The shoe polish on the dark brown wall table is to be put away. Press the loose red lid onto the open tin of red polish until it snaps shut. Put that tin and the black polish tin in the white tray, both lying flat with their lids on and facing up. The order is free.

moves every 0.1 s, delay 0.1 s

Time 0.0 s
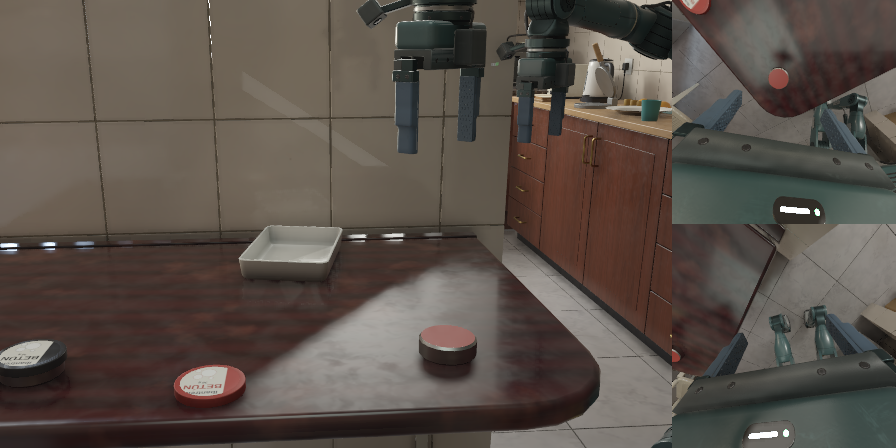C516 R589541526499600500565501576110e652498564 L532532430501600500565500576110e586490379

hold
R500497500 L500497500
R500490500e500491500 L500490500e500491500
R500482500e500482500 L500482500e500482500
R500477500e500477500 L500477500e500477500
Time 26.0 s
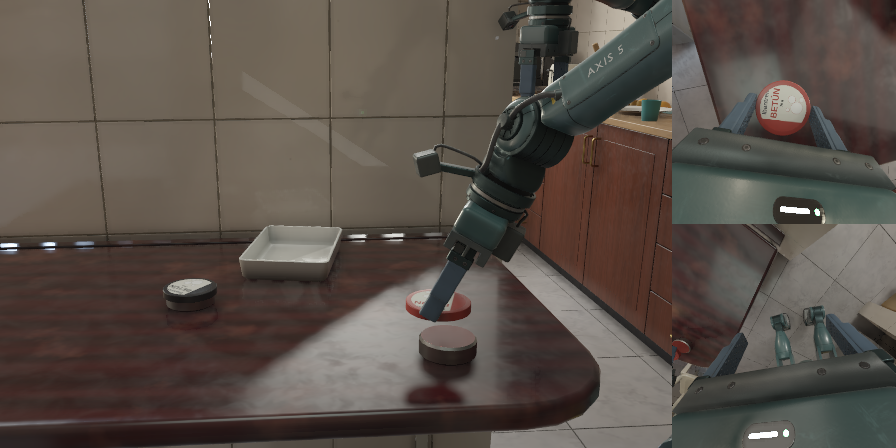C516 R589529526499600500565501576110e652486564 L533576424460590515535499594074e595483369

hold
hold
L500500500
L500501500
L500509499
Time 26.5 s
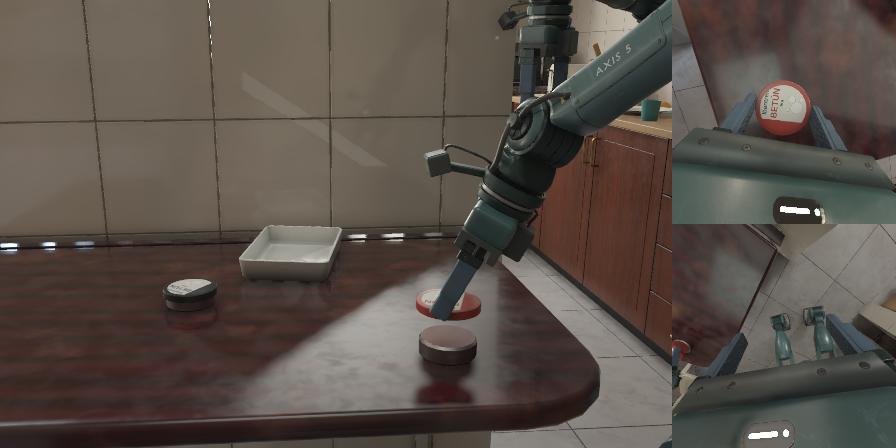C516 R589529526499600500565501576110e652486564 L535577425460590515536500593074e596482369

L500517497
L500520497
L500518499
L500514500
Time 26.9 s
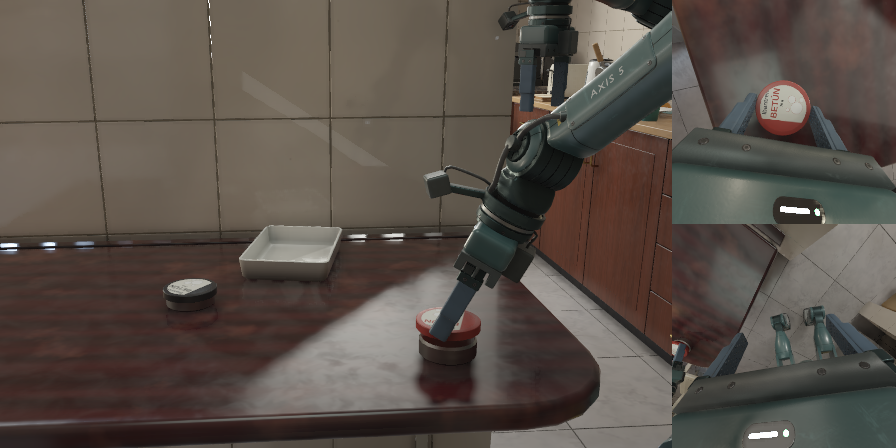C516 R589529526499600500565501576110e652486564 L535584424460590516536500593074e592487368

L500511499
L500511500
L500512500
L500517500
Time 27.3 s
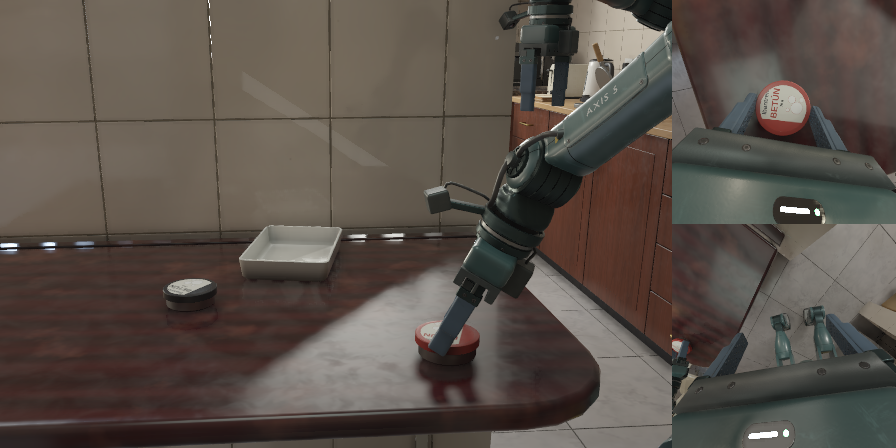C516 R590528526499600500565501576110e652486564 L535587424459590515536500593074e591489368

L501520500
L501519500
hold
hold
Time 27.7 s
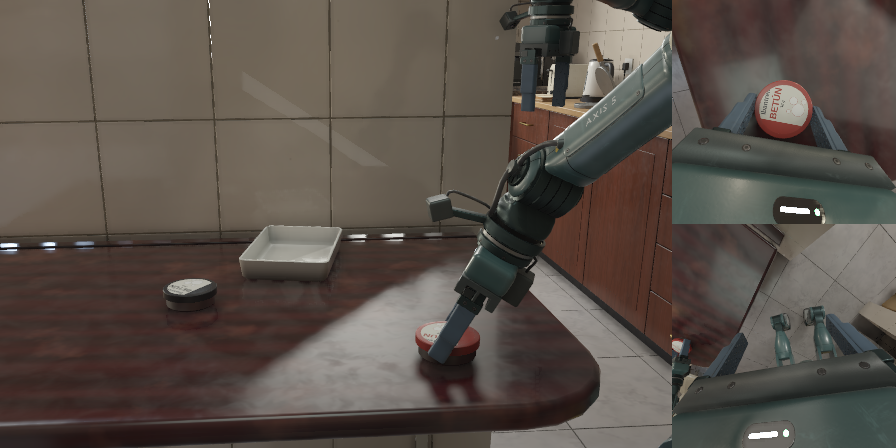C516 R590529526499600500565501576110e652486565 L535589424458590515535500594074e590491367

hold
L501499500
L500485501
L495468508500504499500
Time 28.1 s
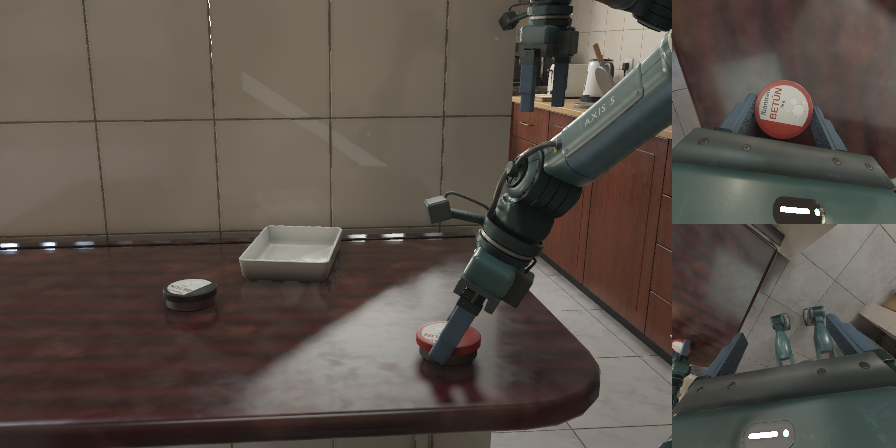C516 R589529526499600500565501576110e652486564 L535589424460590515536500593073e590491368

L490458518500509500500
L480469532500512500500
L472486543500513500500
L468497549500514500500
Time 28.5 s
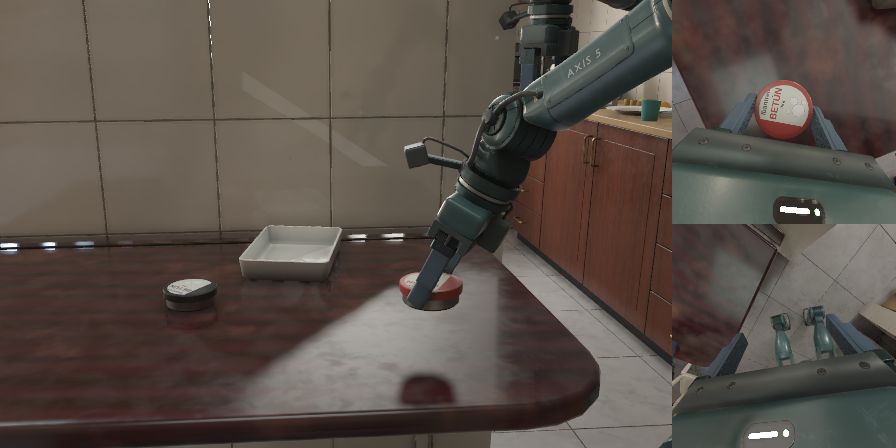C516 R589529526499600500565501576110e652486564 L529575433463591520547500588073e591485370

L468499548500514500500
L473500540501512501500
L478500530501508501500
L481499526501507501500e482586519
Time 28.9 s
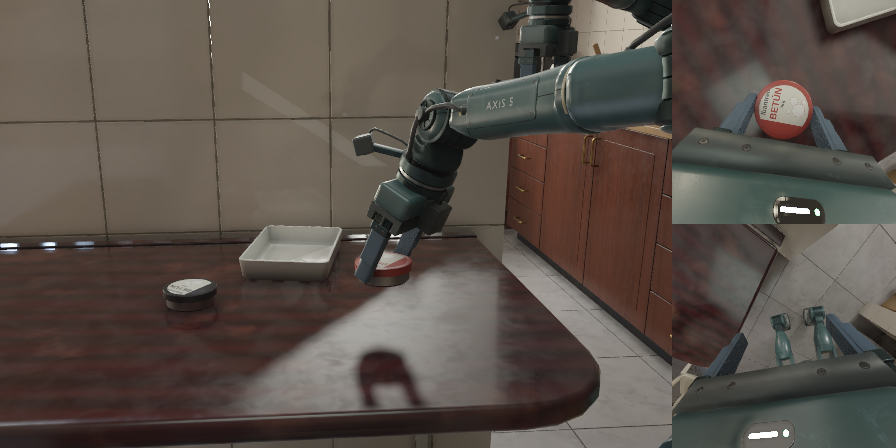C516 R589529526499600500565501576110e652486564 L517576451467591526562500578073e575510372

L478500530500508500500e481576534
L473500541500511501500
L470501547500513500500
L469501548500514500500
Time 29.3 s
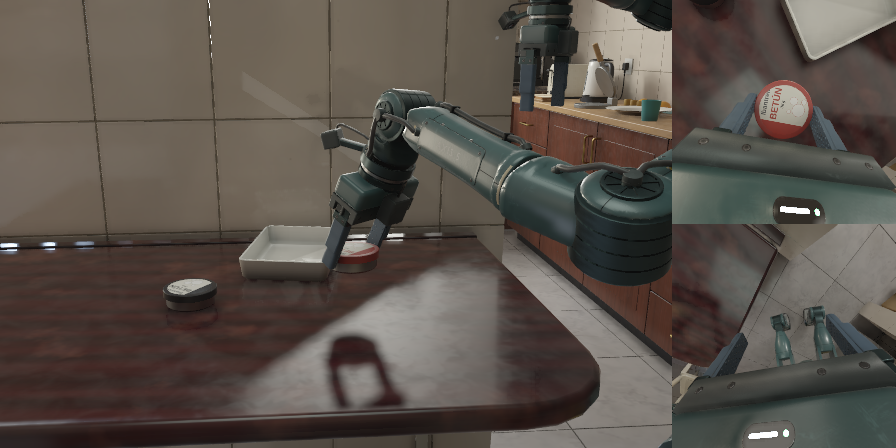C516 R589529526499600500565501576110e652486564 L507576465471591531573499569073e566542386

L468501548500514501500
L468501548501513501500
L470500545501512501500
L472500541500511501500
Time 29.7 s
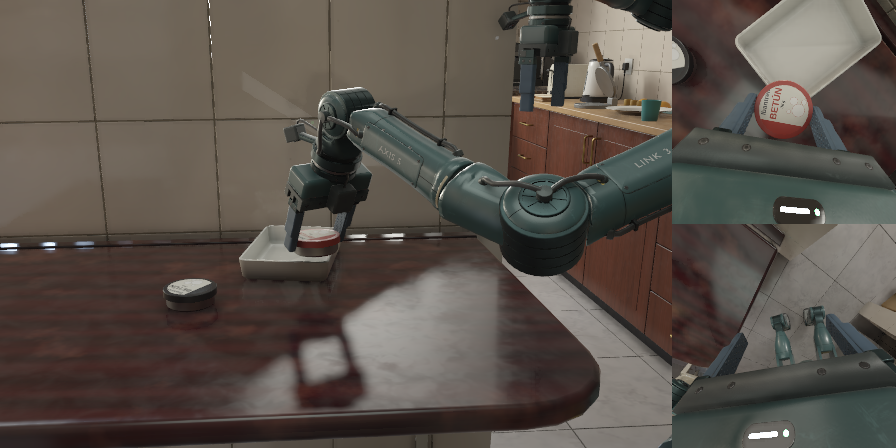C516 R589529526499600500565501576110e652486564 L492576488480591537586499550073e555548418

L477500532500509501500
L483500524500507501500
L489500514
L494500505501501501500
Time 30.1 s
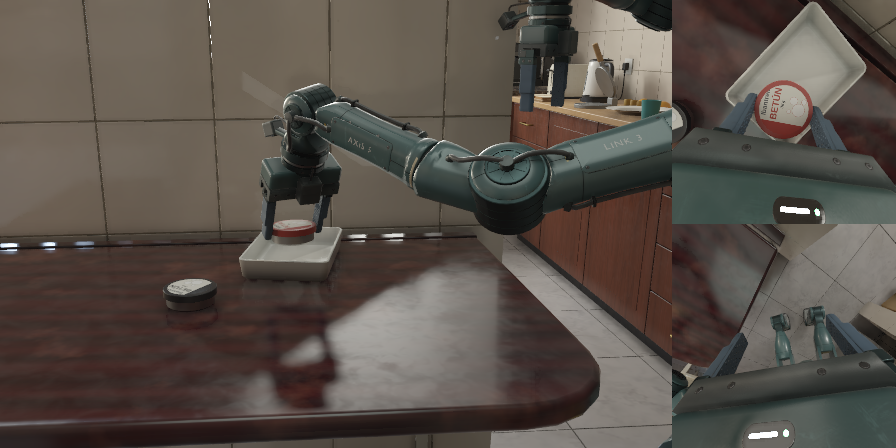C516 R589529526499600500565501576110e652486564 L485576499483591538591500541073e553544432

hold
hold
L500500500
hold
L500504500
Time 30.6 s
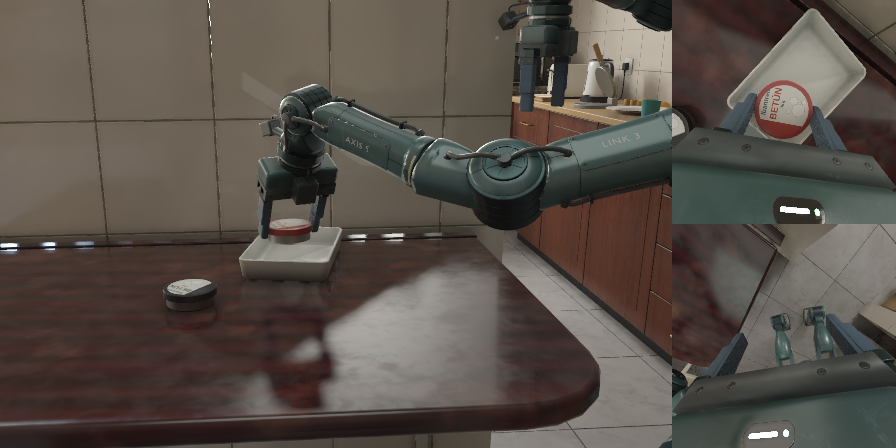C516 R589529526499600500565501576110e652486564 L484576499483591539591500541073e552543434

L499511499
L499517499
L500520499
L500519500
